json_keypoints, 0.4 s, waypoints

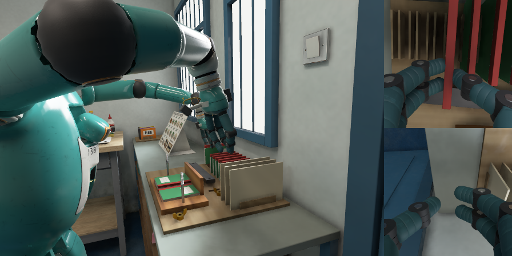R 494 -244 265, 26 -1 -96, -6 100 -2, 15, tips 0 -17 146, 12 15 147, -12 15 147. L 630 271 144, 26 1 -97, 5 -100 0, 3, tips 0 11 144, 12 -9 146, -12 -9 146. Base. Camera 286 -734 392, 24 96 -15, 97 -25 -4
{"right": {"points": [462.4, -243.4, 380.7, 495.0, -261.2, 265.3, 493.1, -226.7, 264.6], "thumb": [0.0, -16.6, 145.7], "index": [11.5, 15.1, 146.7], "middle": [-11.5, 15.1, 146.7]}, "left": {"points": [598.6, 269.7, 260.3, 630.5, 259.6, 144.5, 629.3, 282.1, 144.4], "thumb": [0.0, 10.7, 144.4], "index": [11.5, -8.8, 146.3], "middle": [-11.5, -9.1, 145.9]}, "base": [0.0, 0.0, 0.000]}

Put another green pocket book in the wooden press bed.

{"right": {"points": [462.2, -243.1, 380.7, 494.8, -261.2, 265.3, 492.9, -226.4, 264.6], "thumb": [0.0, -16.5, 145.7], "index": [11.5, 15.4, 146.8], "middle": [-11.5, 15.4, 146.8]}, "left": {"points": [546.8, 245.8, 332.3, 581.5, 242.4, 217.0, 576.1, 261.7, 216.6], "thumb": [0.0, -16.8, 127.7], "index": [11.5, 12.8, 134.9], "middle": [-11.5, 12.3, 135.6]}, "base": [0.0, 0.1, 0.000]}
